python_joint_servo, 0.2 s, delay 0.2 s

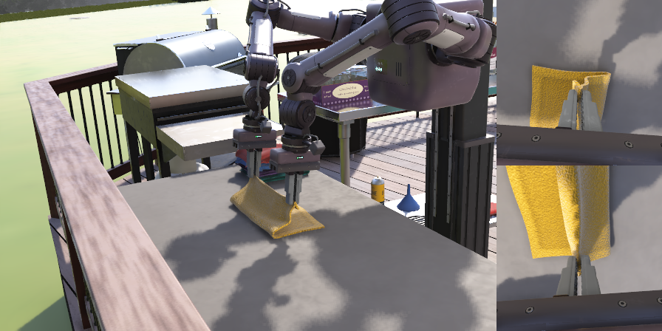R joints 109 25 -125 101 -59 6 73, 502 -114 887, 12 0 -99, 99 0 12, 5. L joints 110 26 -126 101 -58 6 73, 502 120 887, 12 0 -99, 99 0 12, 5. Torso joints 716. Base. Camera 1064 1260 1375, -35 -89 -30, -92 39 -7
right.servo_j([1.907, 0.442, -2.174, 1.755, -1.032, 0.103, 1.280])
right.gripper.move(0.005)
left.servo_j([1.922, 0.448, -2.196, 1.762, -1.020, 0.109, 1.280])
left.gripper.move(0.005)
torso.move(0.716)
base.move(0.000, 0.000, 0.000)

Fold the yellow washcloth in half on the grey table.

right.servo_j([1.874, 0.458, -2.179, 1.814, -1.023, 0.053, 1.315])
right.gripper.move(0.007)
left.servo_j([1.888, 0.463, -2.200, 1.822, -1.012, 0.058, 1.315])
left.gripper.move(0.007)
